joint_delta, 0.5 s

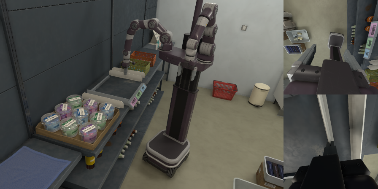R joints 72 53 36 81 0 10 -2, 172 -535 54, 0 1 -100, -94 -34 0, 2. L joints 2 20 1 121 0 37 -2, 398 198 342, 0 0 -100, 0 -100 0, 94. Torso joints 974. Base. Camera 1664 713 905, -72 -49 -49, -60 79 9

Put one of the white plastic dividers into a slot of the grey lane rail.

R432427509559494497575498 L502501500499501501498500 B500500500
